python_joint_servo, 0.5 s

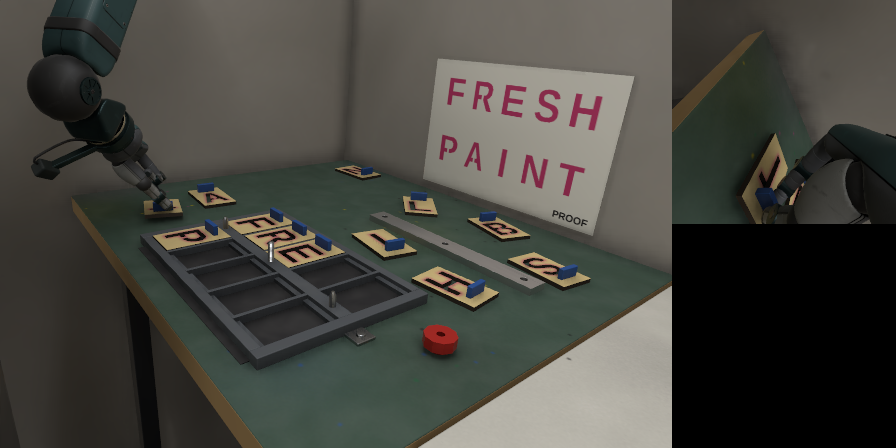R joints 9 93 122 -83 -47, 369 -61 28, 25 -48 -84, 89 46 0, 0, tips 15 39 124, 16 56 126, 7 44 69. Torso joints 914. Base. Camera -320 -415 285, 93 11 -36, 14 -99 5
arm.servo_j([0.149, 1.621, 2.133, -1.449, -0.825])
arm.gripper.move(0.000)
arm.move_thumb(0.015, 0.039, 0.124)
arm.move_index(0.016, 0.056, 0.126)
arm.move_middle(0.007, 0.044, 0.069)
torso.move(0.914)
base.move(0.000, 0.000, 0.000)

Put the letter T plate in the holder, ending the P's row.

arm.servo_j([0.148, 1.565, 2.198, -1.458, -0.825])
arm.move_thumb(0.016, 0.050, 0.121)
arm.move_index(0.018, 0.046, 0.122)
arm.move_middle(0.007, 0.044, 0.064)
